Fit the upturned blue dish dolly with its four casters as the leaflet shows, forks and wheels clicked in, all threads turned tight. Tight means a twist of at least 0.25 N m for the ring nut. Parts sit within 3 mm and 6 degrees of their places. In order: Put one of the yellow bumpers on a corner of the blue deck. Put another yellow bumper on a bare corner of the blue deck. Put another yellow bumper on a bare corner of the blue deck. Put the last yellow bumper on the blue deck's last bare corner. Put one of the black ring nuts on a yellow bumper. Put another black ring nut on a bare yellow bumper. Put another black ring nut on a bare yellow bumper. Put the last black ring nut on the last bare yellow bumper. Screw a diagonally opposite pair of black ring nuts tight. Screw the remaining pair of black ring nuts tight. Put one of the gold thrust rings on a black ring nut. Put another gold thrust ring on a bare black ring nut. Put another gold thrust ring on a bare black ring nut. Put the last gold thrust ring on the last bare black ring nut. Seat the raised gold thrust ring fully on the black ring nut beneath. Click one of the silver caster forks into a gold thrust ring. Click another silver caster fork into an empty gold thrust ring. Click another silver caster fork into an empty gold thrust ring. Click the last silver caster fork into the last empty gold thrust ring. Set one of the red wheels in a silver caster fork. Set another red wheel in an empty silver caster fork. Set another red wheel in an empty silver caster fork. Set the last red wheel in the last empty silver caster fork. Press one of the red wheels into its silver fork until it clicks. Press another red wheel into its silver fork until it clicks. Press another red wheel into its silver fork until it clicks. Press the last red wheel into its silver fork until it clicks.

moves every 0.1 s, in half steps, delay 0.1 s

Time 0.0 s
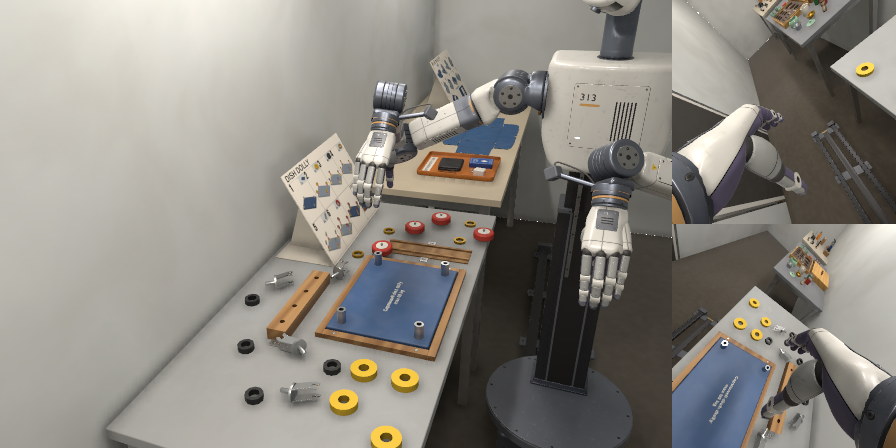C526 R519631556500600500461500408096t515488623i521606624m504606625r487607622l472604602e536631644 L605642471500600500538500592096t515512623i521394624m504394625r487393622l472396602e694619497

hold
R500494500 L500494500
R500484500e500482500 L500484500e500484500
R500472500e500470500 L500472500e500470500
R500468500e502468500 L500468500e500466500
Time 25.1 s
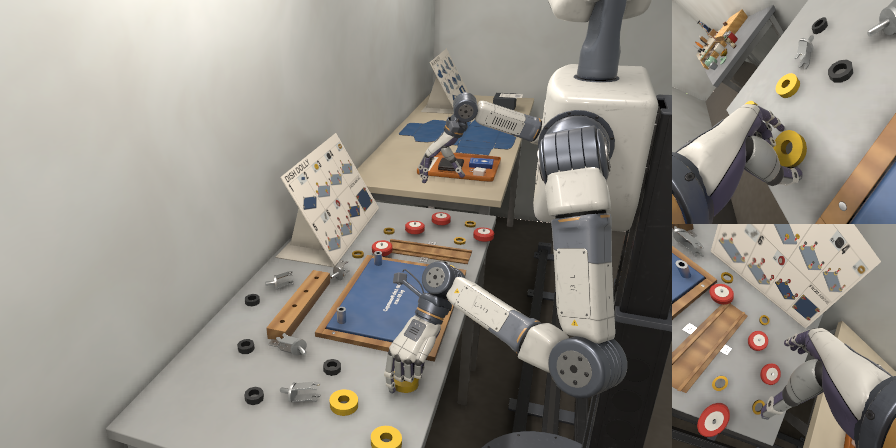C526 R573665664523597491410524536096t515488623i521606624m504606625r487607622l472604602e662635648 L526707487500600500570500571045t515495624i515413625m506457574r490460566l479461559e596661439

hold
hold
Lt500489500i500512500
hold
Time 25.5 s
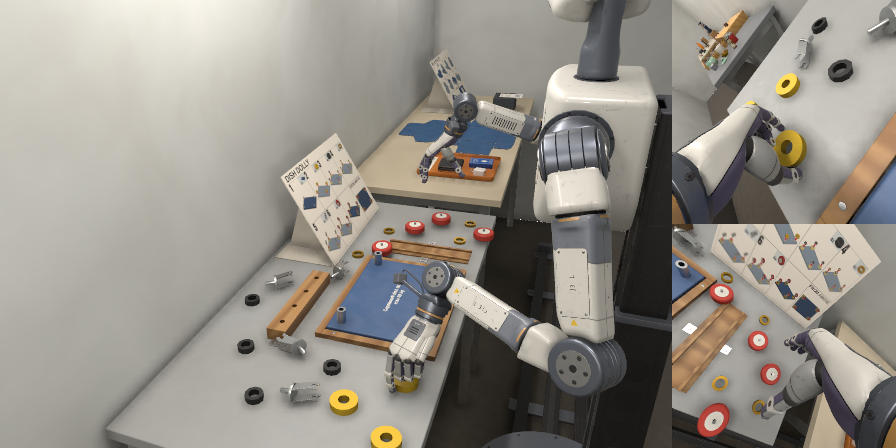C526 R573665664523597491410524536096t515488623i521606624m504606625r487607622l472604602e662635648 L526707487500600499570500571045t515495624i515413625m506457574r490460566l479461559e595662439

Lt500489500i500506500
Lt500500499
Lt501495500i501507500m500500499r500500498l500500499
Lt501491499i501513498m500500497r500500497l501500497
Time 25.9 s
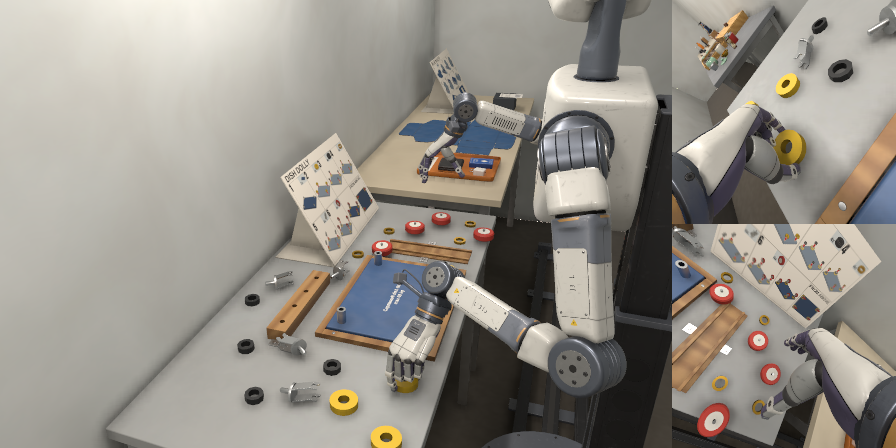C526 R573665664523597491410524536096t515488623i521606624m504606625r487607622l472604602e662635648 L526707487500600499570500571036t515489624i515418625m506457574r490460566l479461559e595662439

Lt501488499i501514498
Lt501485499i501514498m500500497r500500497l501499497
Lm500500497r500500497l501499498
Lm500500497l501499498
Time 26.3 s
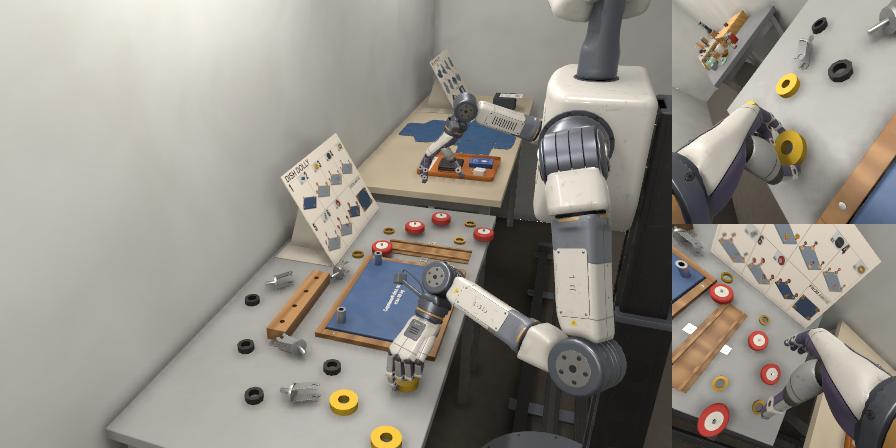C526 R573665664523597491410524536096t515488623i521606624m504606625r487607622l472604602e662635648 L526707487500600499570500571035t515488624i515421625m506456570r490460562l479460555e595662439

Lm500500497r500500497l500500498
L500496500
L500470504500502500500m500500497r500500497l500500498
L498442516500506500500
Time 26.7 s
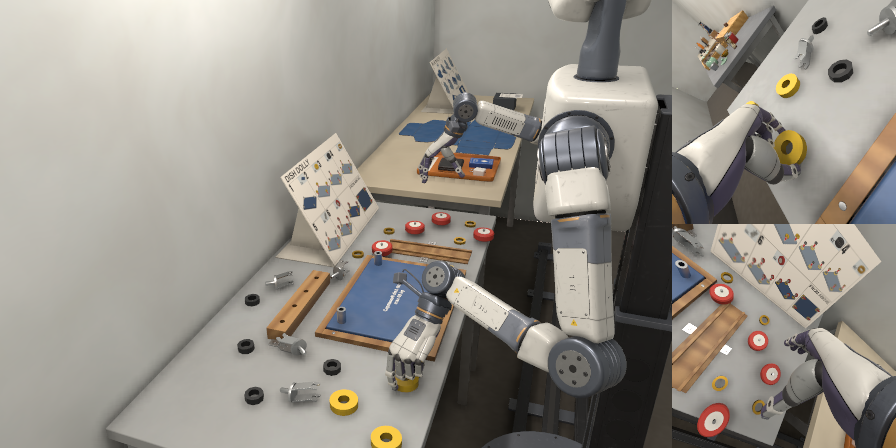C526 R573665664523597491410524536096t515488623i521606624m504606625r487607622l472604602e662635648 L526707487500600499570500571034t515488625i515421625m506456567r490460559l479460553e595662439

L493432552500520500500
L488444591500536500500m500499498r499499498l500499499e446514535
L484456619500546500500e433518549
L483462627500550500500e432516557
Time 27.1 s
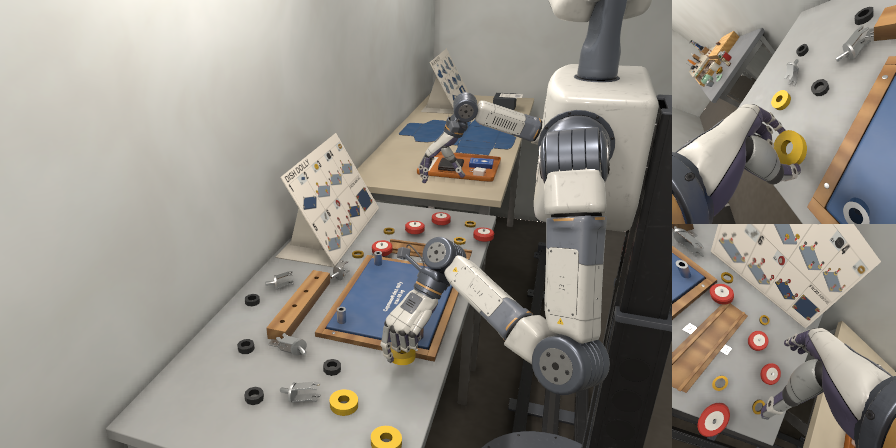C526 R573665663523597491410524536096t515488623i521606624m504606625r487607622l472604602e662635648 L524695498500600499581501559035t515488625i515421625m506456564r490459557l479460552e590663443

L483466627502550500500e435516564
L482468629502552500500m500499499r500498499l500499499
L482472629502552500500
L482476631500552500500
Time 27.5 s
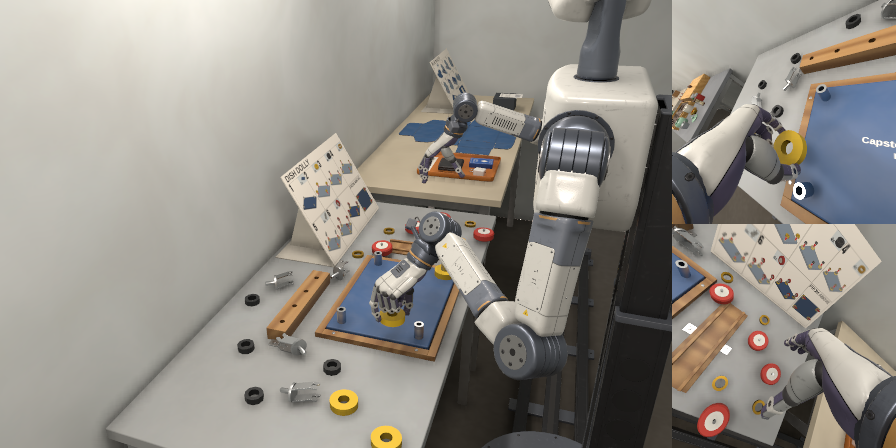C526 R573665663523597491410524536096t515488623i521606624m504606625r487607622l472604602e662635648 L521689523499600500596501529035t515488625i515421625m506455563r490458556l478459551e577666455

L482480631500552500500
L482484633502554500500e440492572
L482488631502554500500e443486568
L482494631502552500500e445482569
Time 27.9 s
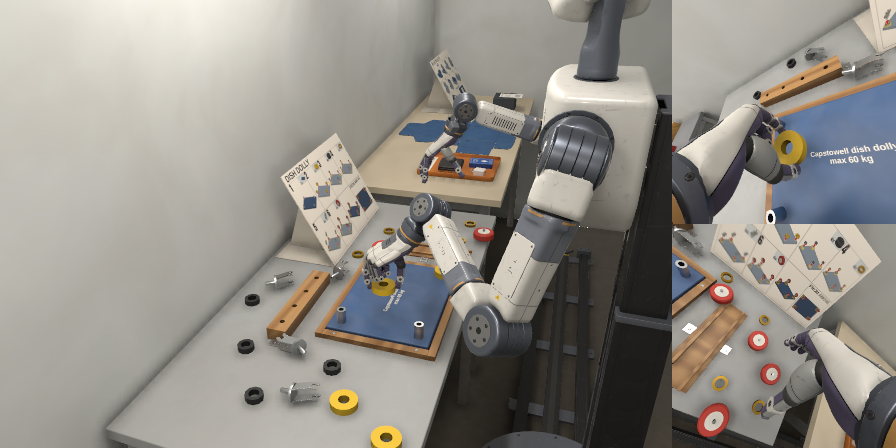C526 R573665664523597491410524536096t515488623i521606624m504606625r487607622l472604602e662635648 L518685548499600500600501494035t515488625i515421625m506454563r490457556l478458551e566666470

L482498631502552500500
L482500629502552500500
L482504629502552500500
L483506627502550500500
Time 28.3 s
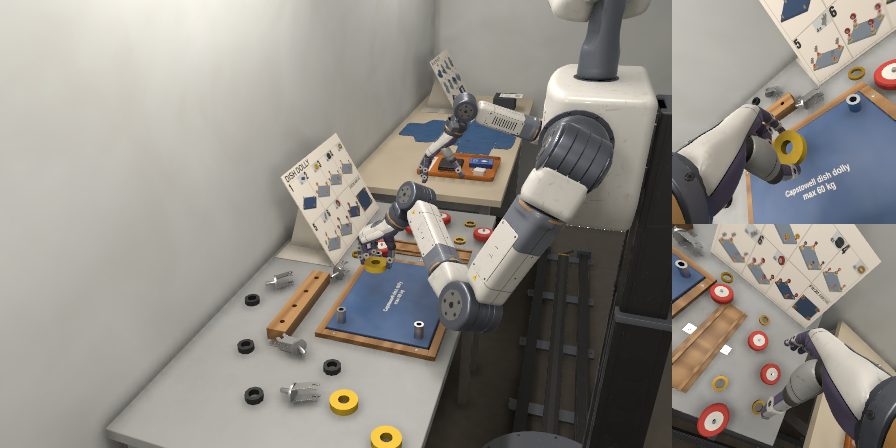C526 R573665664523597491410524536096t515488623i521606624m504606625r487607622l472604602e662635648 L515685573499600500592501461035t515488625i515421625m506454563r490457556l478458551e556662484

L484508619502546500500
L485508601502540500500
L488508577502532500500
L492506555502524498500
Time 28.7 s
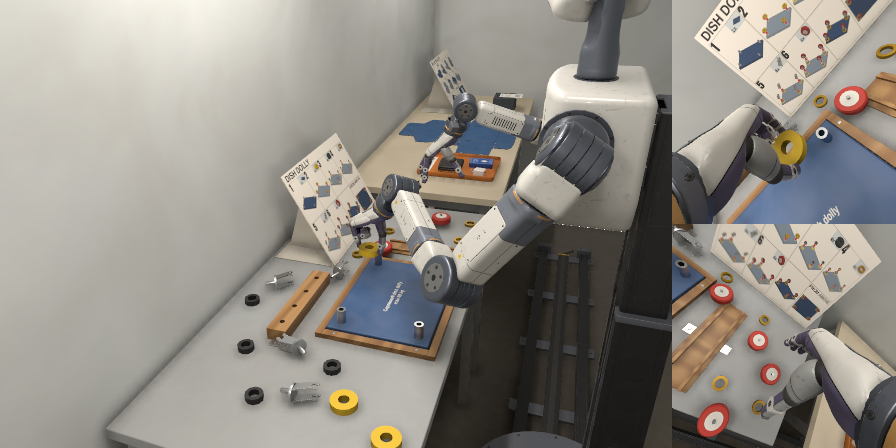C526 R573665664523597491410524536096t515488623i521606624m504606625r487607622l472604602e662635648 L512686596499600500575501434035t515488625i515421625m506454563r490457556l478458551e548655500

L495504530
L499502512
hold
hold
hold
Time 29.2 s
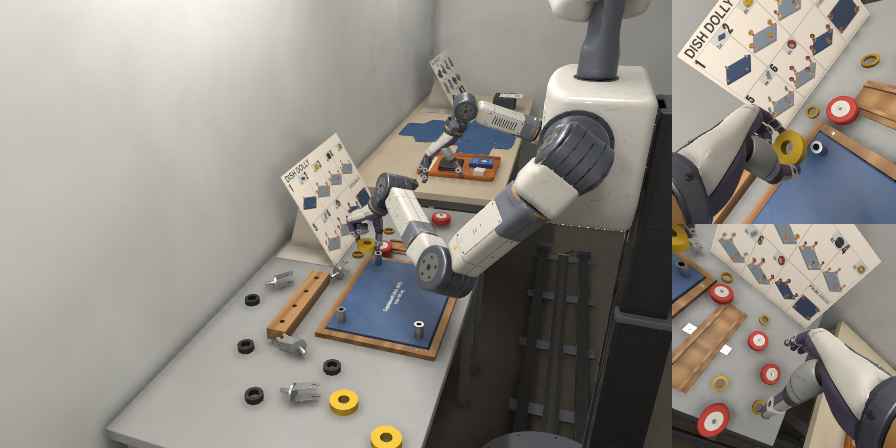C526 R573665664523597491410524536096t515488623i521606624m504606625r487607622l472604602e662635648 L511687600500600501571501430035t515488625i515421625m506454563r490457556l478458551e548654503

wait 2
L513512509
L526522517e509502509
L534526522e503498508
L530522519e491492505
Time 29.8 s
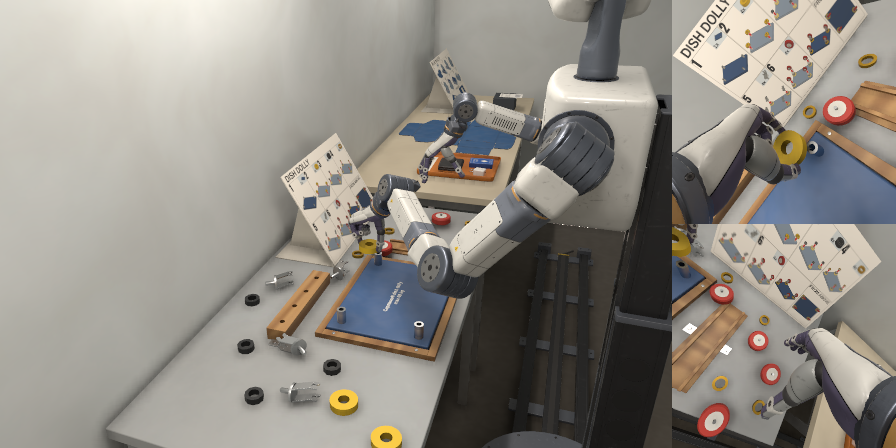C526 R573665663523597491410524536096t515488623i521606624m504606625r487607622l472604602e662635648 L513689602500600501571501430035t515488625i515421625m506454563r490457556l478458551e549654504

L523518514e488492503
L517514510e490492503
L510508505
hold
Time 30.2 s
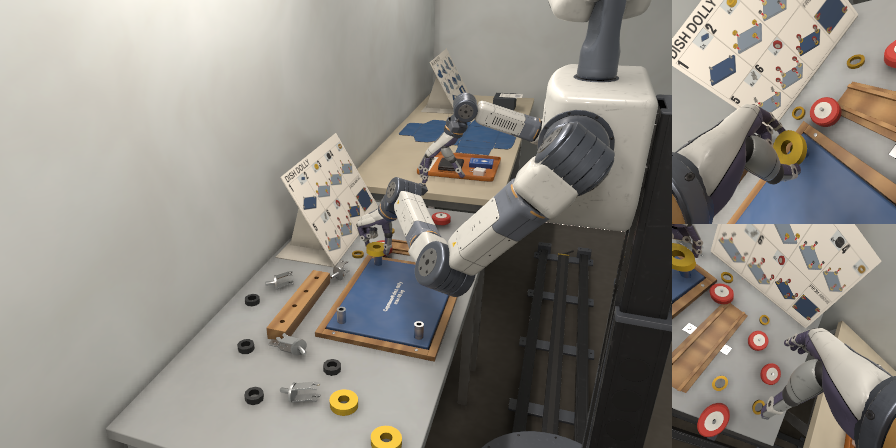C526 R573665664523597491410524536096t515488623i521606624m504606625r487607622l472604602e662635648 L518692605499600501571501430035t515488625i515421625m506454563r490457556l478458551e547653505

hold
hold
L500504500
L502508500
L502512500
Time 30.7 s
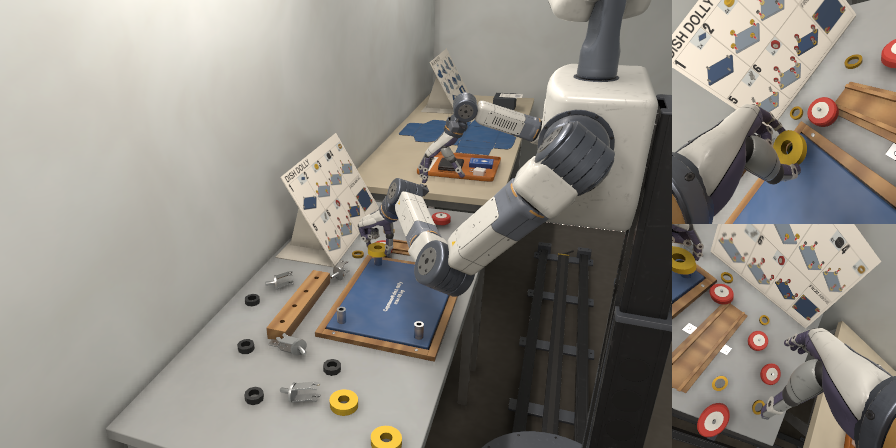C526 R573665664523597491410524536096t515488623i521606624m504606625r487607622l472604602e662635648 L519693605500600501571501430035t515488625i515421625m506454563r490457556l478458551e547652505

L502512500
L500514500
L500512500
L500512500
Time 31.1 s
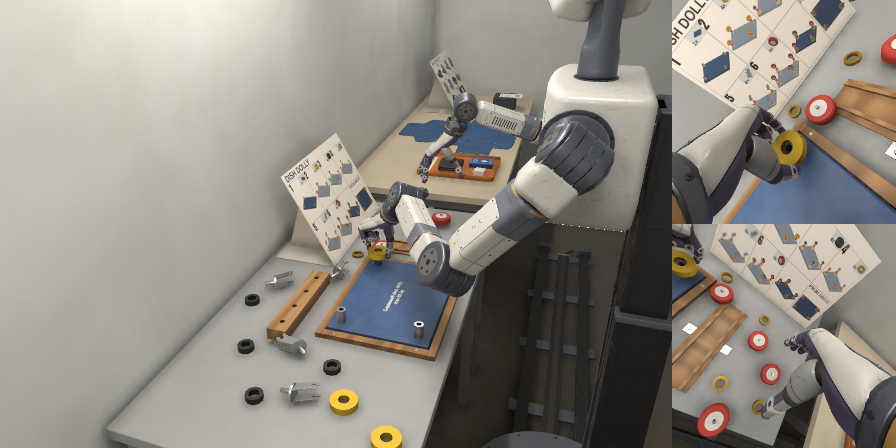C526 R573665664523597491410524536096t515488623i521606624m504606625r487607622l472604602e662635648 L519696605500600501571501430035t515488625i515421625m506454563r490457556l478458551e548653505

L500512500
L500512500
L500512500
L500512500
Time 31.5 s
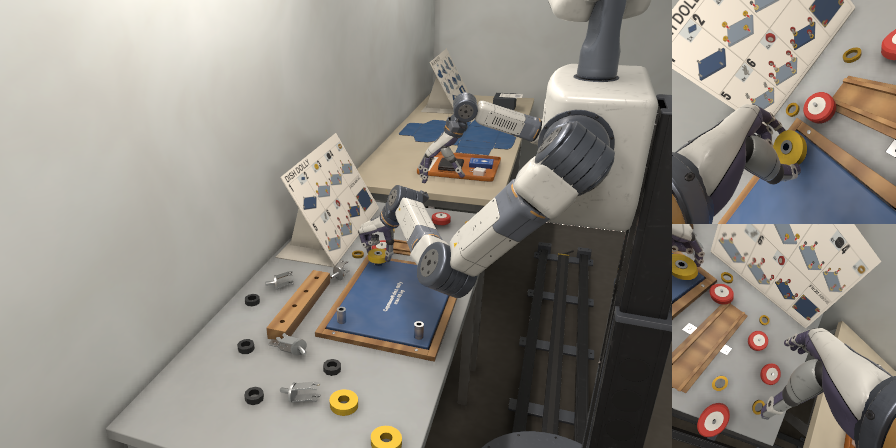C526 R573665664523597491410524536096t515488623i521606624m504606625r487607622l472604602e662635648 L519698605500600501571501430035t515488625i515421625m506454563r490457556l478458551e548653505

L500512500
L500512500
L500512500
L500512500
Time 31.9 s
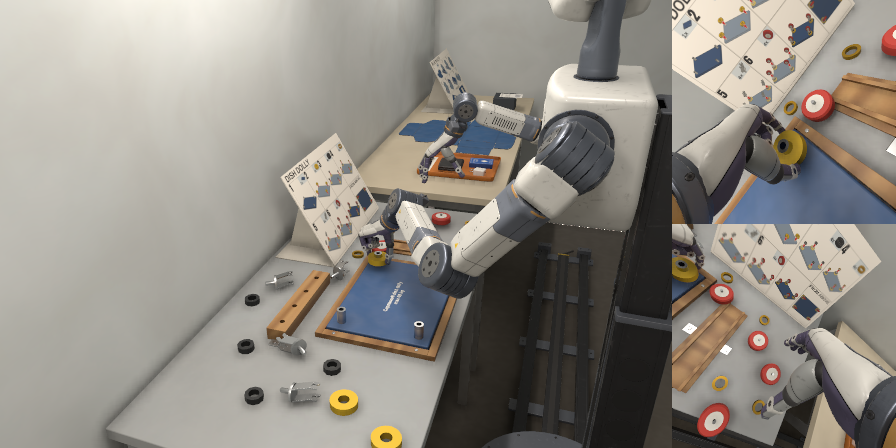C526 R573665664523597491410524536096t515488623i521606624m504606625r487607622l472604602e662635648 L519700605500600501571501430035t515488625i515421625m506454563r490457556l478458551e549654505

L500510500
L500508500
hold
hold
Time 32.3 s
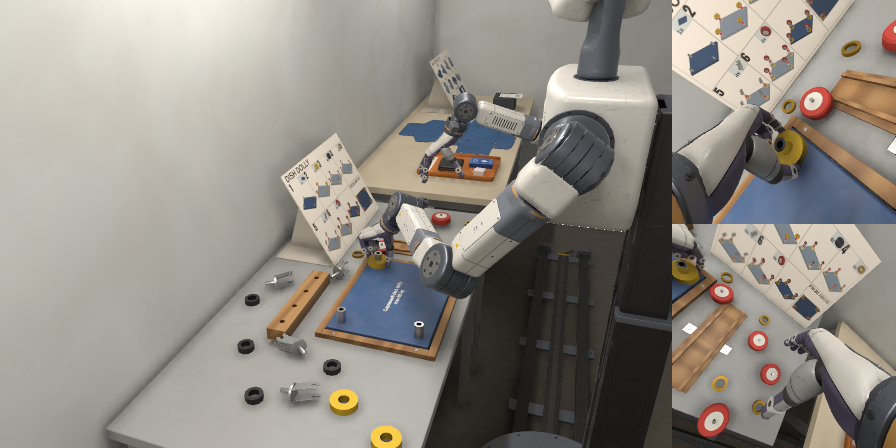C526 R573665663523597491410524536096t515488623i521606624m504606625r487607622l472604602e662635648 L519702605500600501571501430035t515488625i515421625m506454563r490457556l478458551e550654505

hold
Lt500493500i500507500
Lt500501500i500501500
Lt500502500i500498500
Lt500504500i500496500
Lt500506500i500492500m500501503r500501502l500501501
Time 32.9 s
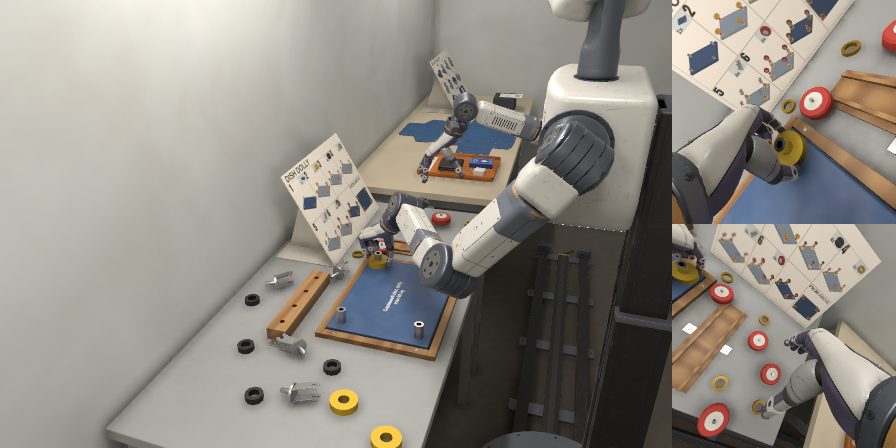C526 R573665664523597491410524536096t515488623i521606624m504606625r487607622l472604602e662635648 L519702605500600501571501430039t515491625i515419625m506454563r490457556l478458551e550654505

Li500493500m500501506r500503503l501502505
Lt500502500r500502506l500501504
Li500499500m500500506r500501504l501502504
Lm500500505l500501504
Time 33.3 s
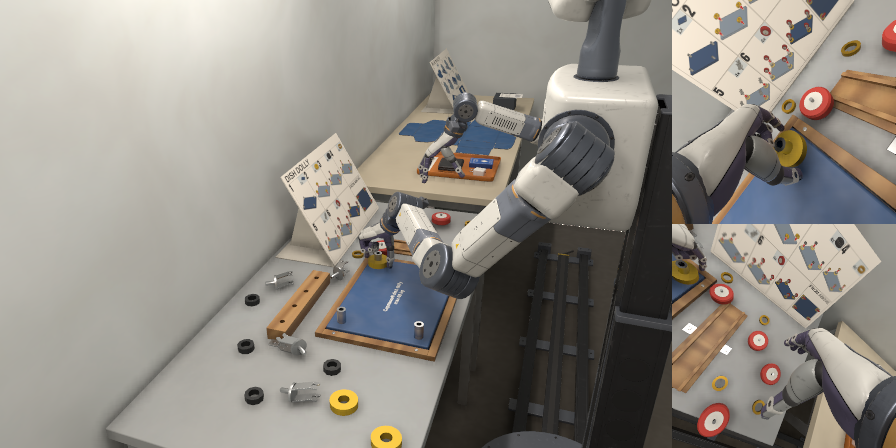C526 R573665664523597491410524536096t515488623i521606624m504606625r487607622l472604602e662635648 L519702605500600501571501430046t515495625i515412625m506456569r490460561l478460555e550654505

Lm500501505r500500502l501501504
Lr500500502
Lr500500502
L500482500r500500502l500500501
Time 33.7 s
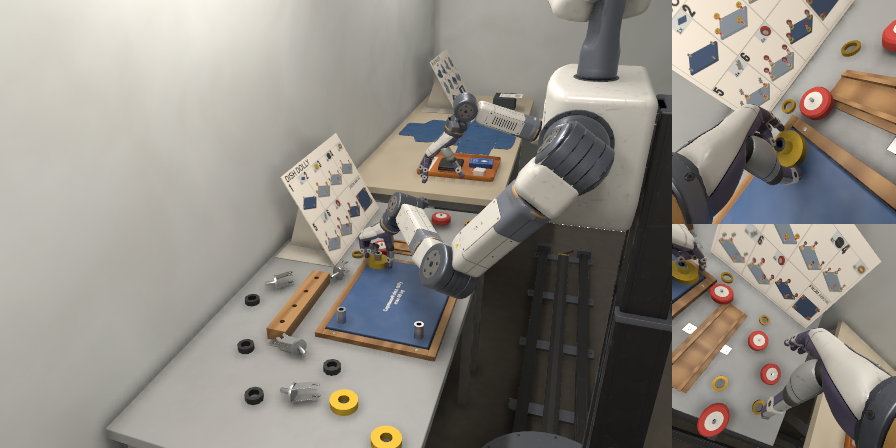C526 R573665664523597491410524536096t515488623i521606624m504606625r487607622l472604602e662635648 L519702605500600501571501430045t515494625i515412625m506457574r490460563l479461559e550654505

L500452498r500500502
L495432475500492502500r500500502
L489438434500478500500e485506452
L483454396500466500500
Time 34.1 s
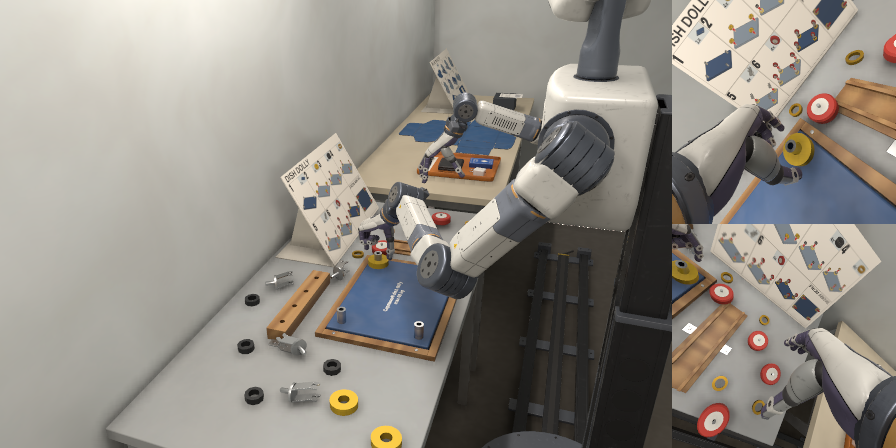C526 R573665664523597491410524536096t515488623i521606624m504606625r487607622l472604602e662635648 L518693602499600501573501432045t515494625i515412625m506457574r490460565l478461559e548654504

L481470377500460500500
L479478371498458500500
L478482369498456498500
L478486369498456498500e513514415
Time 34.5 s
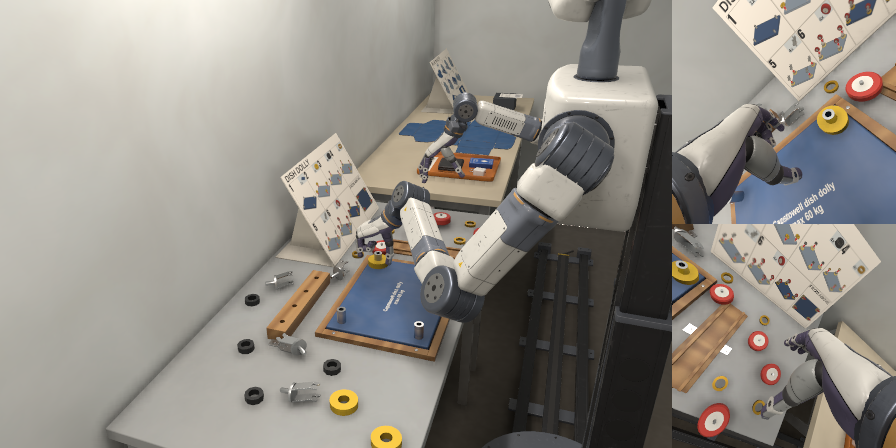C526 R573665663523597491410524536096t515488623i521606624m504606625r487607622l472604602e662635648 L515687579499600501588501453045t515494625i515412625m506457574r490460566l479461559e548657489

L478490369498456500500e515510415
L478492369498456500500e517506417
L478494369498456500500e522504420
L478498367498456500500e525500418
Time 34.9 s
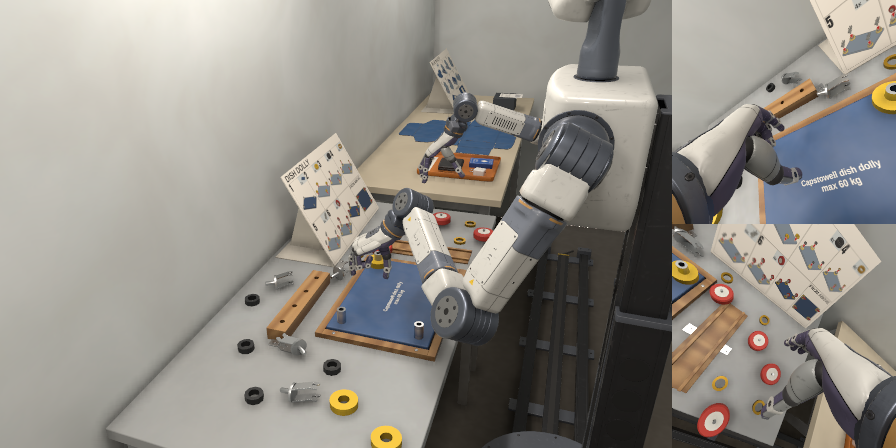C526 R573665663523597491410524536096t515488623i521606624m504606625r487607622l472604602e662635648 L510685555499600501598501480045t515494625i515412625m506457574r490460566l479461559e551660473

L480500367498456500500e527496418
L480504369500456500500e528494421
L478508369500456500500e530492423
L478512369500456500500e532488425
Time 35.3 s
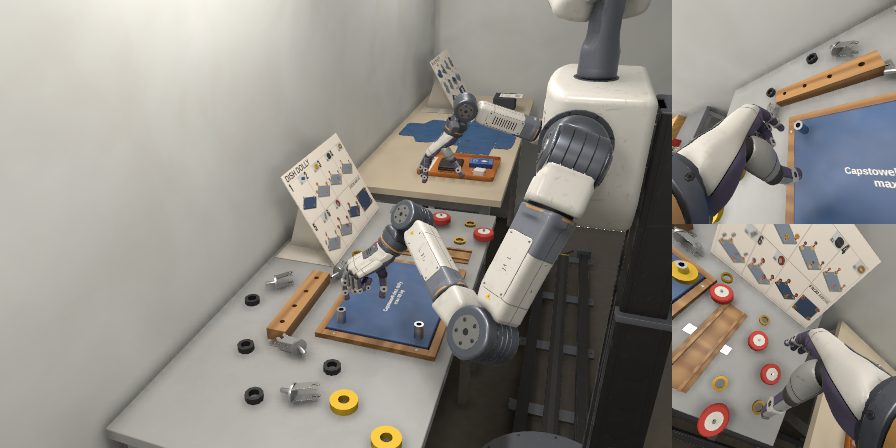C526 R573665664523597491410524536096t515488623i521606624m504606625r487607622l472604602e662635648 L506685530499600501600501509045t515494625i515412625m506457574r490460566l479461559e556659457

L479512371498456500500e532484429
L479516373498458500500
L479518371498458500500
L479522371500458500500
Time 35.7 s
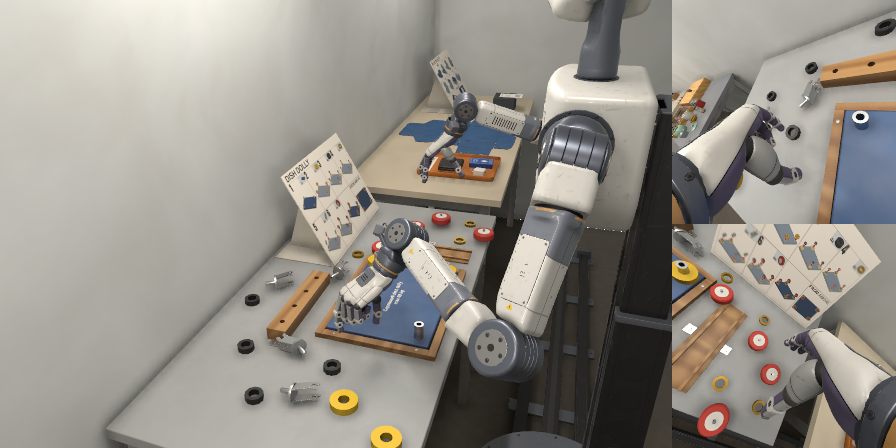C526 R573665664523597491410524536096t515488623i521606624m504606625r487607622l472604602e662635648 L502688505499600500593501537045t515494625i515412625m506457574r490460566l479461559e562656443

L479524373500456500500
L480524381500460500500e527478453
L483522394498464500500e520480460
L485516412498470500500e515482469
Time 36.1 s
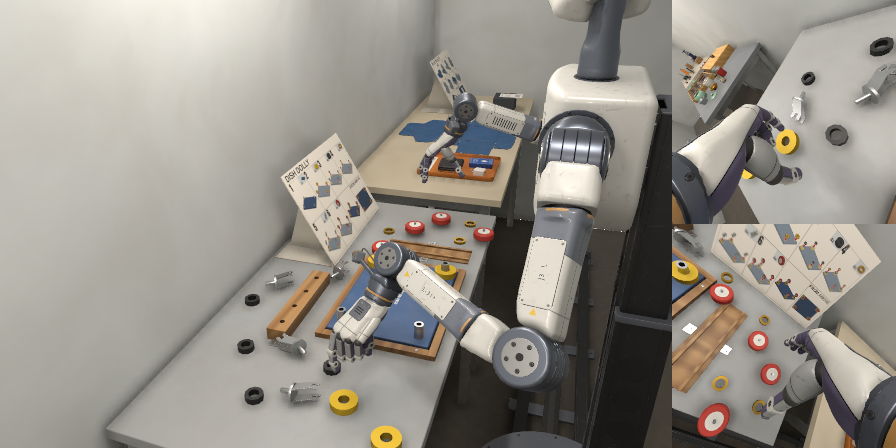C526 R573665663523597491410524536096t515488623i521606624m504606625r487607622l472604602e662635648 L497692479499600500578500563045t515494625i515412625m506457574r490460566l479461559e570652430

L489514434500478500500
L492508459500486500500
L496504479
hold
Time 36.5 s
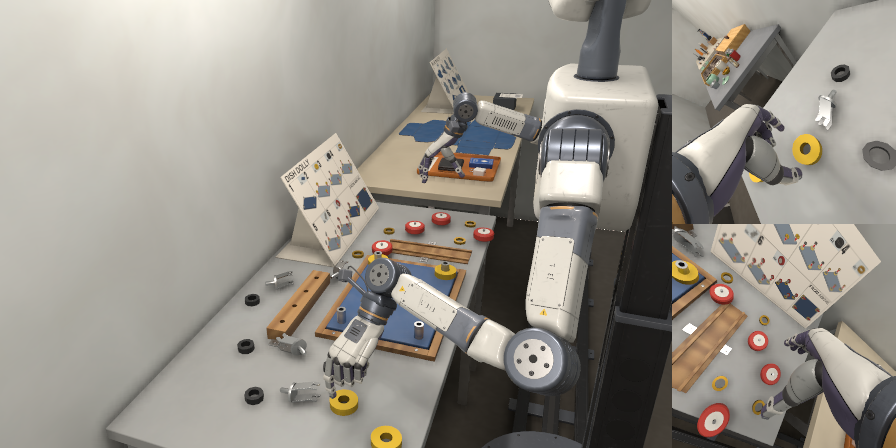C526 R573665663523597491410524536096t515488623i521606624m504606625r487607622l472604602e662635648 L495694470500600500571500571045t515494625i515412625m506457574r490460566l479461559e572650428

L500500500
hold
hold
L493522507
L488544515
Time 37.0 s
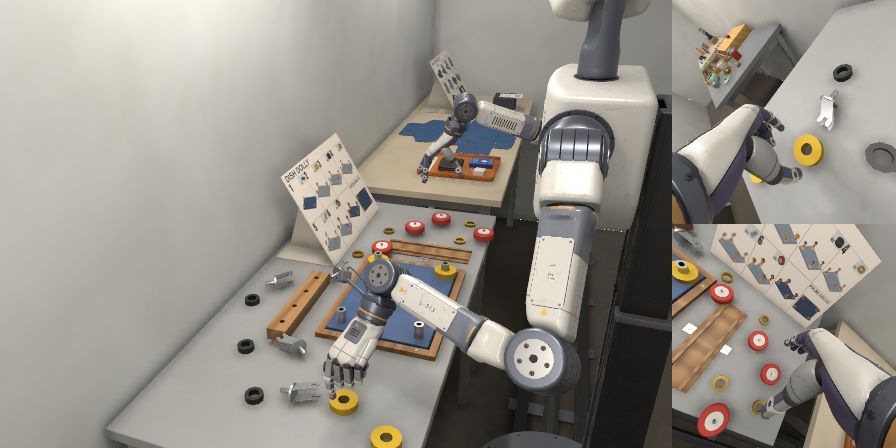C526 R573665663523597491410524536096t515488623i521606624m504606625r487607622l472604602e662635648 L495694470499600500571500571045t515494625i515412625m506457574r490460566l479461559e572650427

L488556517
L491552511
L495542506500500500500
L500530500
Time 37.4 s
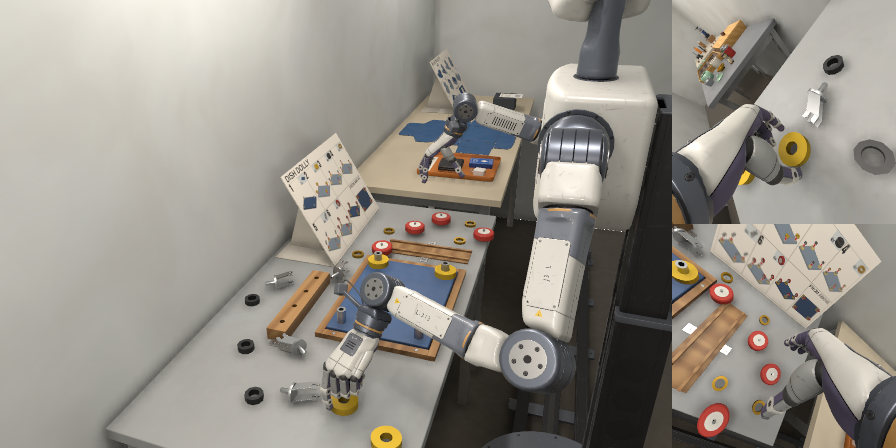C526 R573665664523597491410524536096t515488623i521606624m504606625r487607622l472604602e662635648 L493704472500600500571500571045t515494625i515412625m506457574r490460566l479461559e572653432

L500516500
hold
hold
L500500500
hold
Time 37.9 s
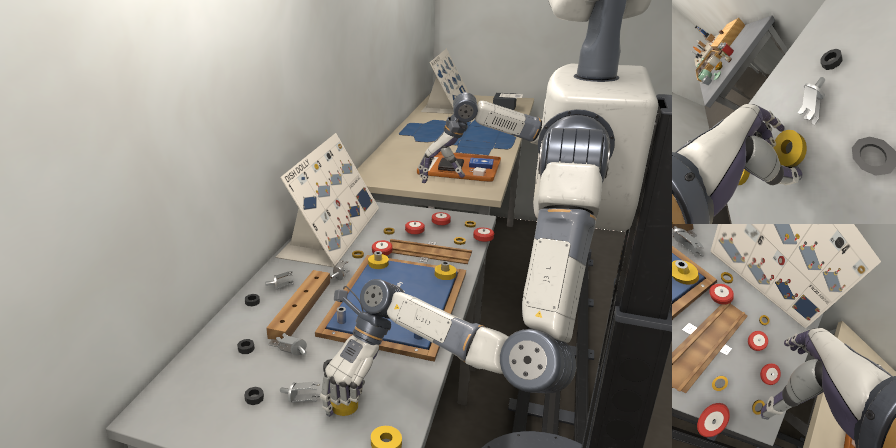C526 R573665664523597491410524536096t515488623i521606624m504606625r487607622l472604602e662635648 L493707472500600500570500571045t515494625i515412625m506457574r490460566l479461559e572654433

Lt500490500i500512500
hold
Lt500490500
Lt500502500i500501500
Lt501497499i501506499
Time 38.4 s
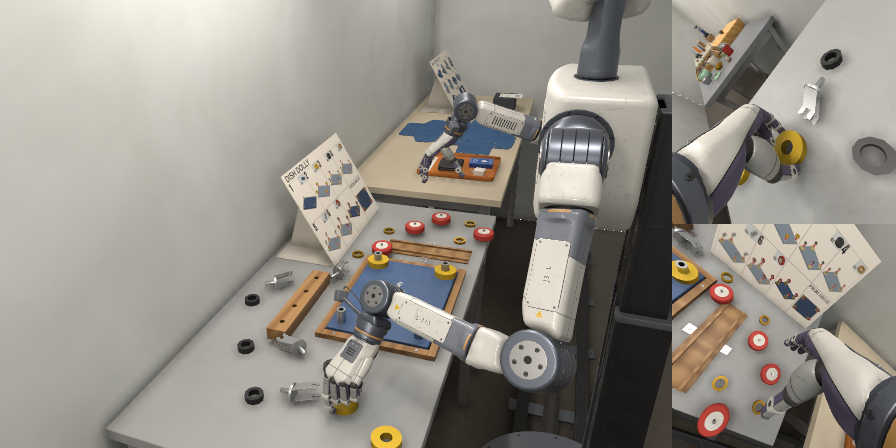C526 R573665664523597491410524536096t515488623i521606624m504606625r487607622l472604602e662635648 L493707472500600500571500571035t515488625i515421626m506457574r490460566l479461559e572654433

Lt501492499i501511499m500500497r500500497l501500498
Lt501487498i502513498
Lt500487499i501511499m500500497r500500497l501499497
Lt500485499i501513498m500500497r500500497l501500497
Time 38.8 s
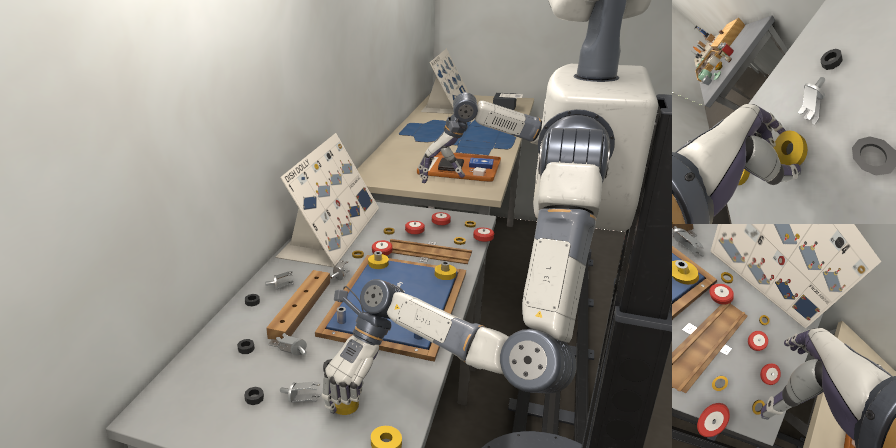C526 R573665663523597491410524536096t515488623i521606624m504606625r487607622l472604602e662635648 L493707472500600500571500571034t516488624i515423625m506456571r490460563l479461558e572654433

Li501514498m500500497
Lm500500497r500500497l500500498
Lm500500497r500500497l500500498
hold
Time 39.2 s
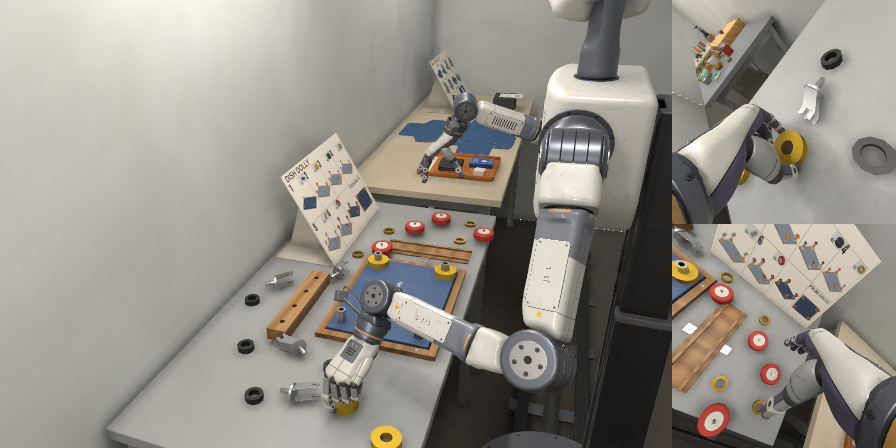C526 R573665664523597491410524536096t515488623i521606624m504606625r487607622l472604602e662635648 L493707472500600500570500571033t515488625i515423625m506456568r490460560l479461555e572654433

L500496500m500500497r500499497l500499498
L500472502
L499446510500504500500e483488488
L497440544500518500500m500499498r499499499l500499499
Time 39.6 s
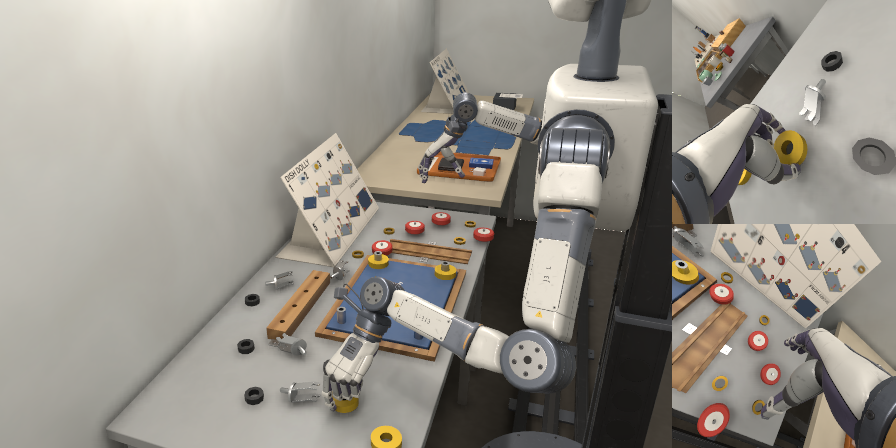C526 R573665663523597491410524536096t515488623i521606624m504606625r487607622l472604602e662635648 L493703473500600500571500570033t515488625i515423625m506456565r490459557l479460552e571653432

L495450582500532498500
L495466610500544498500
L491470620500548500500m500499499r500499499l500499499
L491476620500548500500
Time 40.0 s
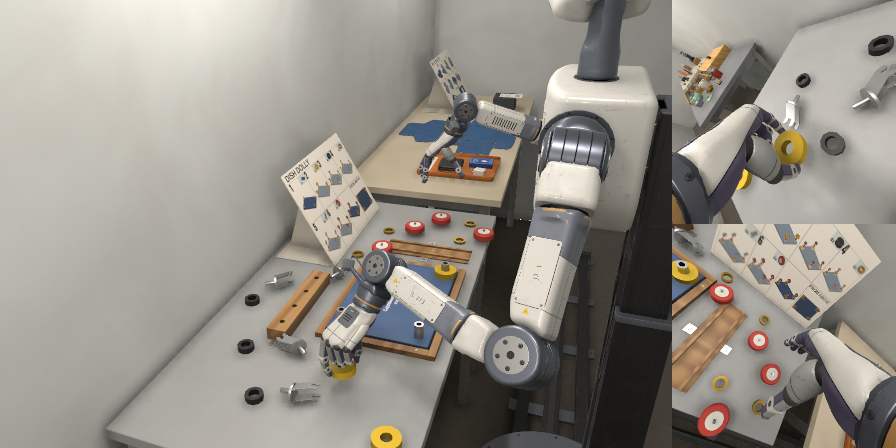C526 R573665664523597491410524536096t515488623i521606624m504606625r487607622l472604602e662635648 L492695491500600500586500550034t515488625i515423625m506455563r490458557l478459552e565654437

L492476618500546500500e455506546
L492476616502546500500
L492476612502546500500
L495480602502542500500
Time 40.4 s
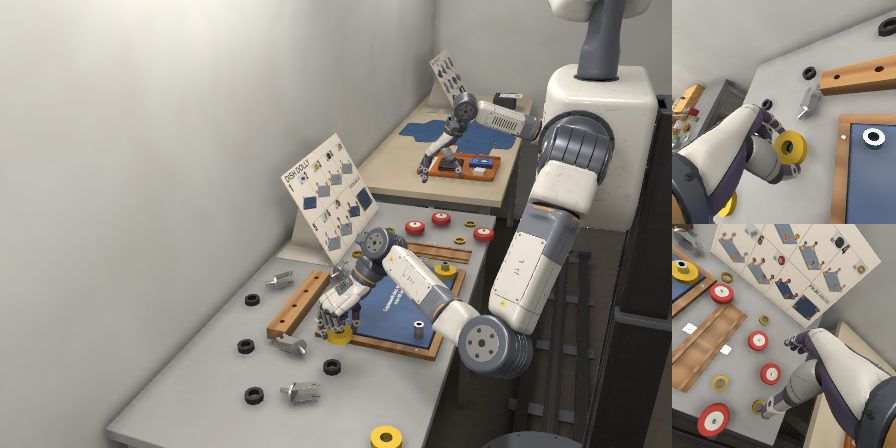C526 R573665663523597491410524536096t515488623i521606624m504606625r487607622l472604602e662635648 L491690513500600500598500522034t515488625i515423625m506455563r490458556l478458551e556655447

L495482586500534500500
L497486566500526500500
L497488550502520500500
L499496528502512500500
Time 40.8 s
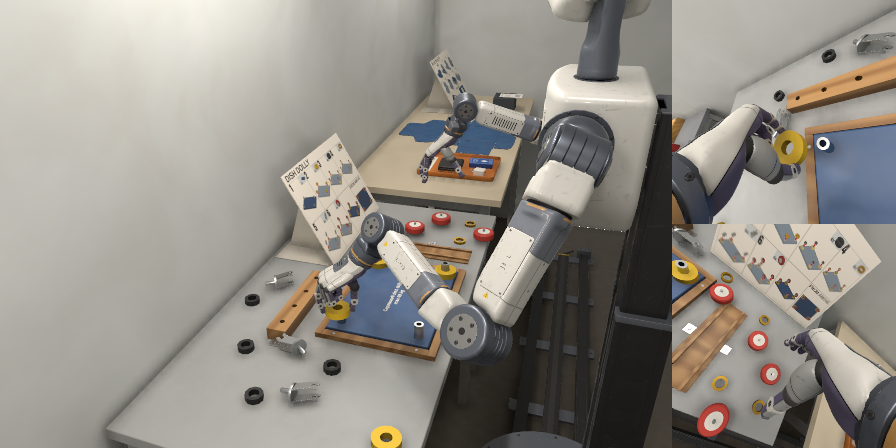C526 R573665664523597491410524536096t515488623i521606624m504606625r487607622l472604602e662635648 L490688526500600499600500504034t515488625i515423625m506455563r490458556l478458551e552656453

hold
hold
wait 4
L503508514
L507518531
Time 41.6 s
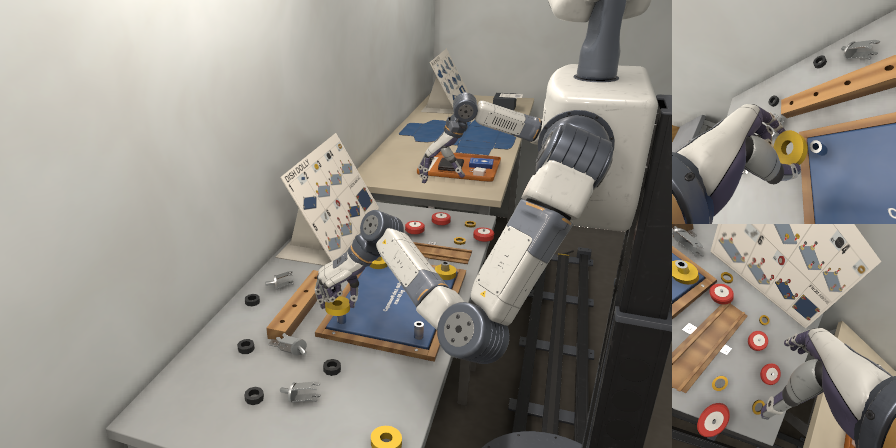C526 R573665664523597491410524536096t515488623i521606624m504606625r487607622l472604602e662635648 L490687529500600500600500500034t515488625i515423625m506455563r490458556l478458551e551656455

L508524539e497508530
L506522537
L505516527
L504512519
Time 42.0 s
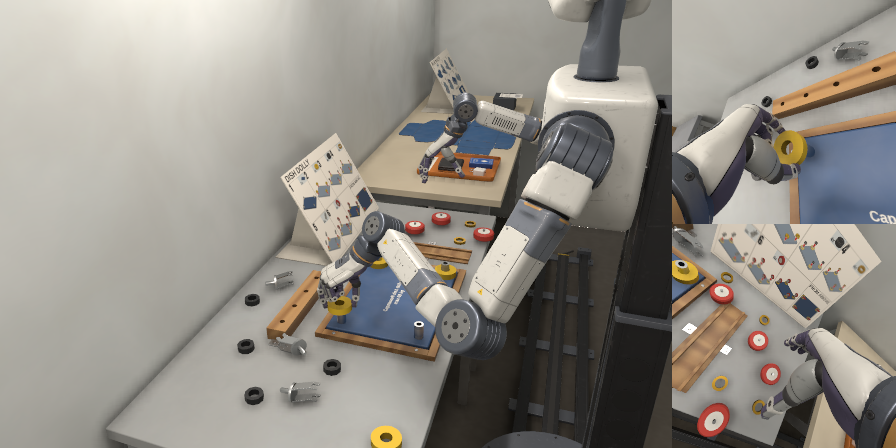C526 R573665664523597491410524536096t515488623i521606624m504606625r487607622l472604602e662635648 L492691535500600500600500500034t515488625i515423625m506455563r490458556l478458551e551657459

hold
L502502504
hold
hold
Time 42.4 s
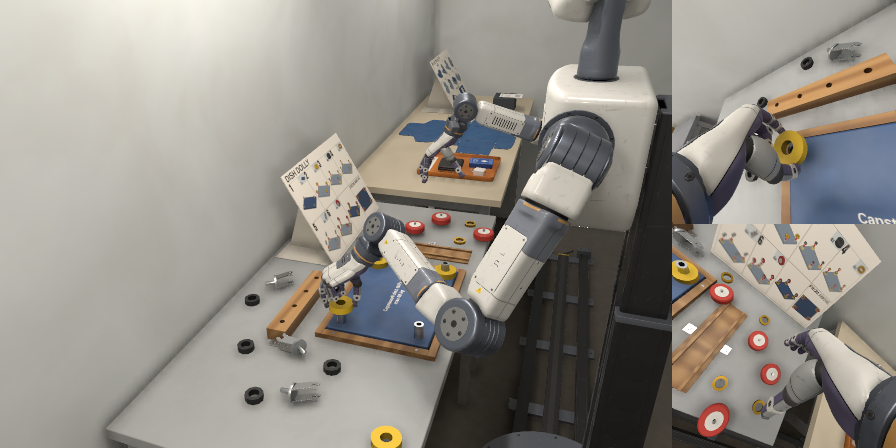C526 R573665663523597491410524536096t515488623i521606624m504606625r487607622l472604602e662635648 L492693537500600500600500500034t515488625i515423625m506455563r490458556l478458551e551658462

hold
L500502498
L500506498
L500512498
L500514500
L500512500
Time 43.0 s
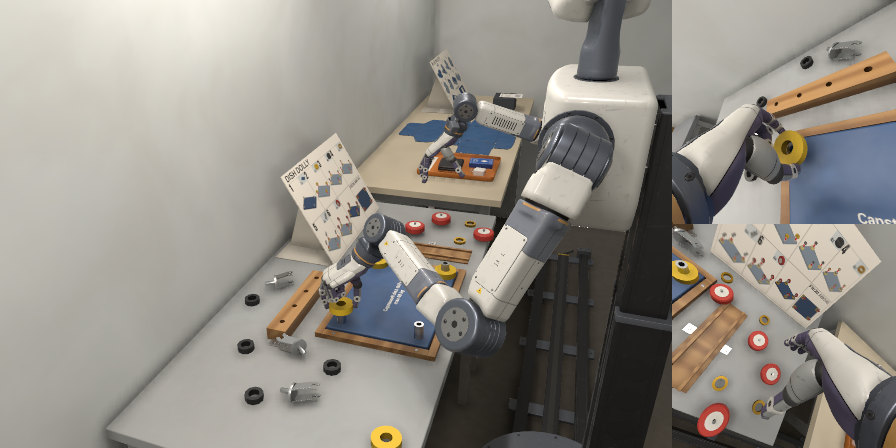C526 R573665664523597491410524536096t515488623i521606624m504606625r487607622l472604602e662635648 L492694537500600500600500500034t515488625i515423625m506455563r490458556l478458551e552658461

L500510502
L500512500
L500512500
L500512500
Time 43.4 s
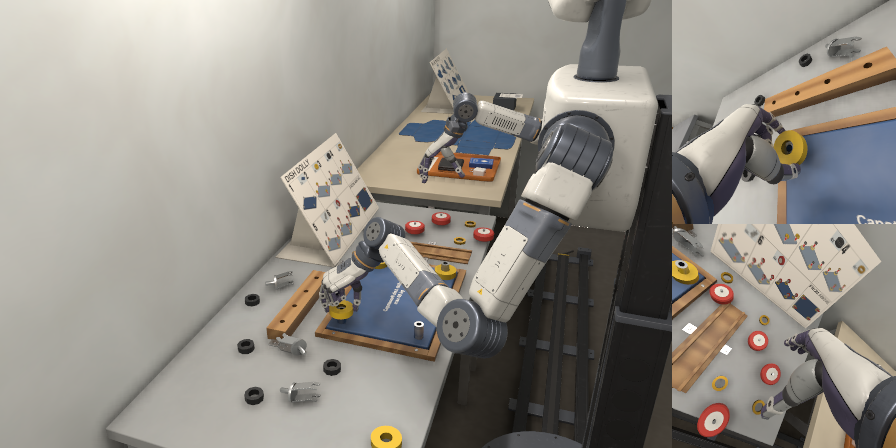C526 R573665664523597491410524536096t515488623i521606624m504606625r487607622l472604602e662635648 L492696537500600500600500500034t515488625i515423625m506455563r490458556l478458551e552659462

L500512500
L502514500
L502514500
L500512500
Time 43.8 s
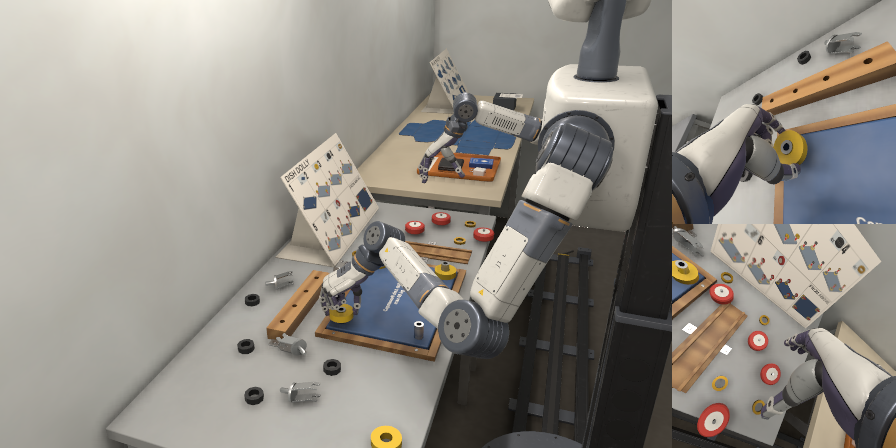C526 R573665664523597491410524536096t515488623i521606624m504606625r487607622l472604602e662635648 L492699537500600500600500500034t515488625i515423625m506455563r490458556l478458551e553659461

L500512500
L500512500
L500512500
L500510500
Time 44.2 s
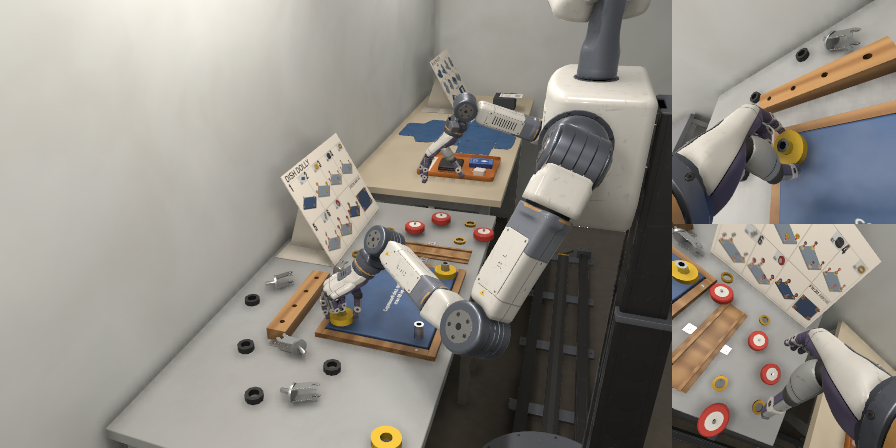C526 R573665664523597491410524536096t515488623i521606624m504606625r487607622l472604602e662635648 L492701537500600500600500500034t515488625i515423625m506455563r490458556l478458551e554659462

hold
hold
hold
Lt499490499i501511499r500499500
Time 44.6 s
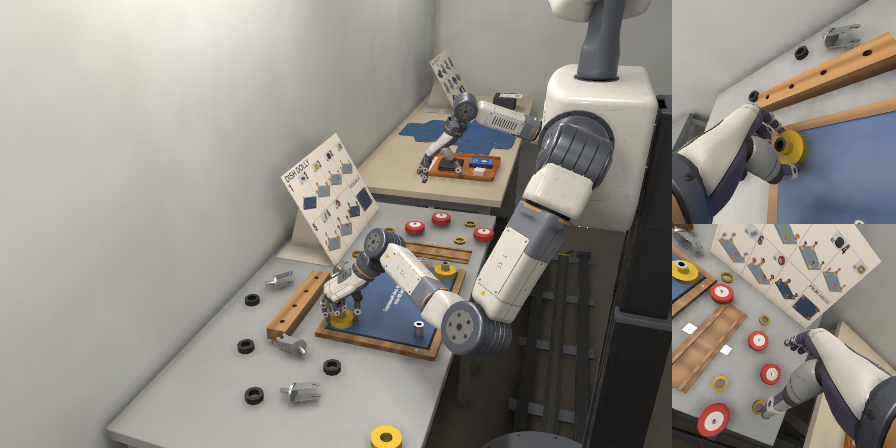C526 R573665664523597491410524536096t515488623i521606624m504606625r487607622l472604602e662635648 L492702537500600500600500500034t515488625i515423625m506455563r490458556l478458551e554660462

Lt499496500i500504500
Lt500501500i500499500r500501500
Lt501503500i500497500r500501500
Lt501505500i500495500
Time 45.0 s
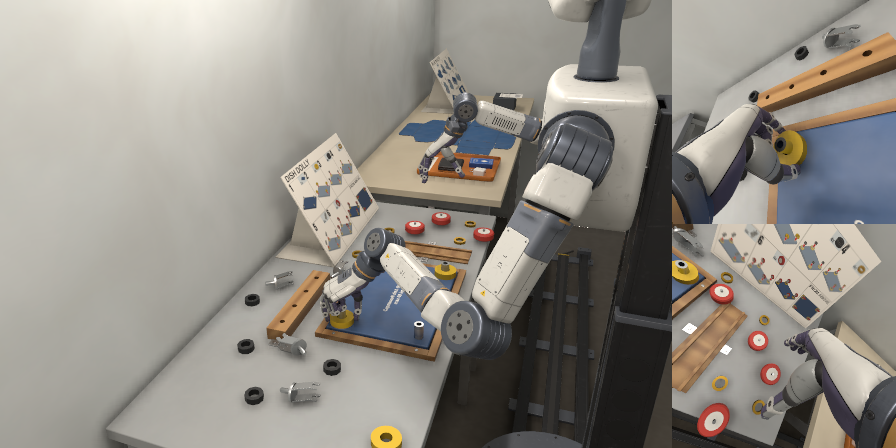C526 R573665664523597491410524536096t515488623i521606624m504606625r487607622l472604602e662635648 L492702537500600500600500500036t515489625i515421626m506455563r490458556l478458551e554660462

Lt500508500i500490500m500501505r500501504l500502504
Lt500504500i500493500m500502507l500501503
Lm500501508r500501507l501502506
Lm500501507l501500503
